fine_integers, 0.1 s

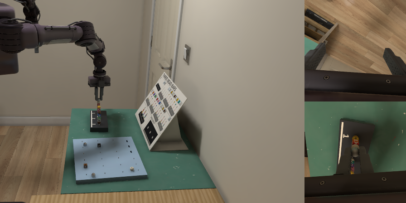R 563 -15 119, 0 0 -100, 97 -23 0, 14. L 350 374 320, 0 0 -100, 0 100 0, 110. Base. Camera -267 -1477 764, 59 72 -36, 79 -61 8
56345,-1516,11867,24675,19444,-39,1449,35038,37410,31961,-3,-31392,31,11000,0,0,0

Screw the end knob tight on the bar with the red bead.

56291,-1461,11777,28590,13023,-60,927,35045,37419,31958,1,-31403,17,11000,-7,-16,-2
